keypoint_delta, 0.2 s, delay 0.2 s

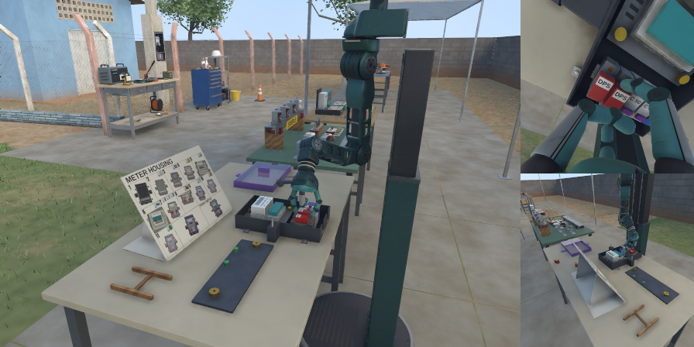R 153 567 1150, -1 100 -3, 34 4 94, 46, tips 0 29 107, 28 16 154, -28 16 155. Base. Camera 646, 0 34 94, 100 0 0

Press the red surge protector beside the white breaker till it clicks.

R501510500505500514495499487i475486489m525486489 B500500500
